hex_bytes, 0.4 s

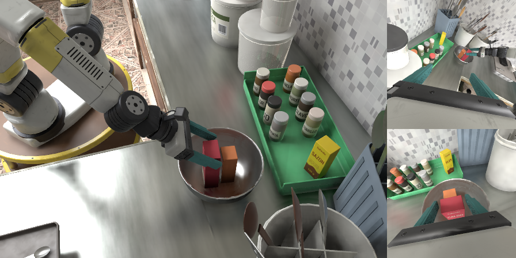R 43 697 497, 74 66 8, 10 0 -99, 78. L 39 480 966, 25 61 -76, -87 -21 -45, 110. Camera 846, -1 77 63, 100 1 0

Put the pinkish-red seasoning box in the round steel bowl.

9207B44C1800800800008800800800800800800000
